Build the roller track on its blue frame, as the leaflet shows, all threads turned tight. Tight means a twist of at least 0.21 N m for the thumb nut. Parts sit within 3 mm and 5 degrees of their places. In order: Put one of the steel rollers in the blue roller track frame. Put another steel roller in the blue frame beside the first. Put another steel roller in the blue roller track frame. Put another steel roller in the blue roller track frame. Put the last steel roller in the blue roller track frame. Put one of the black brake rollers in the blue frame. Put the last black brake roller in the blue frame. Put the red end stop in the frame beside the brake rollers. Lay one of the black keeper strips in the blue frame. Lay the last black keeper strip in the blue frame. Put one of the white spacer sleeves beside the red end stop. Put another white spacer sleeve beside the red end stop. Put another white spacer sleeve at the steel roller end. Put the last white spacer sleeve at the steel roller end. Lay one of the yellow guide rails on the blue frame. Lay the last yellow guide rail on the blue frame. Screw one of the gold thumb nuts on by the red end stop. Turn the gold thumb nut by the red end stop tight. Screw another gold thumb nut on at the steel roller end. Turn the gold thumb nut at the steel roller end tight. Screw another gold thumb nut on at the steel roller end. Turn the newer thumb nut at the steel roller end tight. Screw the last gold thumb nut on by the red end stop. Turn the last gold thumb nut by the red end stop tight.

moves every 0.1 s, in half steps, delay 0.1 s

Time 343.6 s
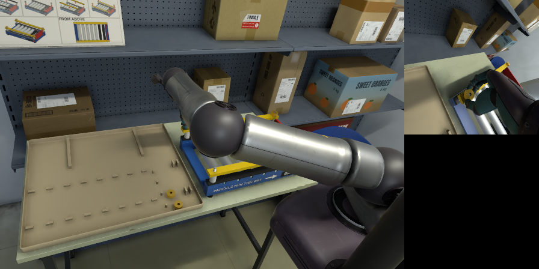C537 R505647459499600498567502574019t513531624i524565625m506564625r490542556l478541551e515574353

R500498502503656496500
R502496502500648498500t505513496r500501499l500501500
R504496503500610498500
hold
hold
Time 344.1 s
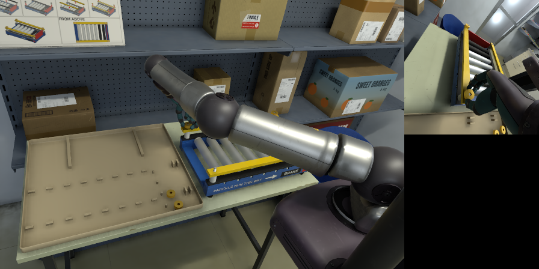C537 R505647459500600499600500497019t514531624i524566625m506564625r490543556l478542551e519585380

Rt505512497i498492498m500492497
hold
hold
Rt503510498i499494499m500495498
R504496503502494502500t501504499i500498499m500499499
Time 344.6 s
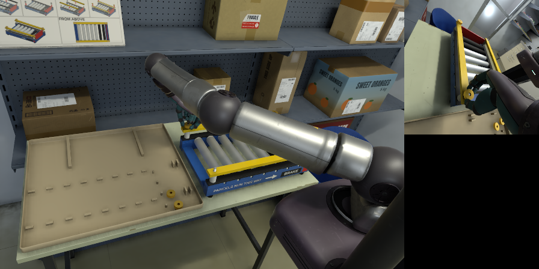C537 R505647459500600499599500485019t515530624i523566625m506563625r490543556l478542551e521585385

R504498503502458502500t500499500i500501500m500501500
R504498501502418502500t500497500i500503500m500504500e465490396
R502498498502384500500t500495500i500505500m500505500
R503496496502366500500t500494500i500507500m500507500r500498504l501498503e467478343
R505494497502358500500i500504500m500506500r500499504l500499503
